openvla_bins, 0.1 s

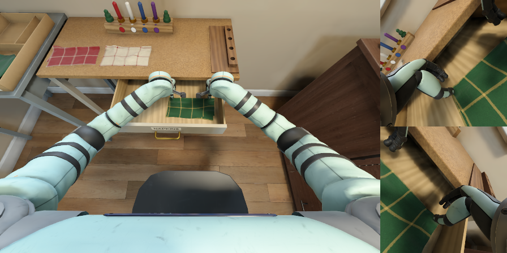R 91 -161 659, 0 39 92, -5 -92 39, 27, tips 13 19 104, 18 58 105, 3 59 106. L -85 -163 659, 0 39 92, -5 92 -39, 26, tips 13 -20 104, 18 -59 105, 3 -59 106. Base. Head 0 55. Camera 1257, 0 -37 -93

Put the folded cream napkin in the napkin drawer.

128 128 127 129 128 128 86 128 128 128 128 128 128 128 128 128 128 128 127 128 128 128 84 128 128 128 128 128 128 128 128 128 128 128 128 128 128
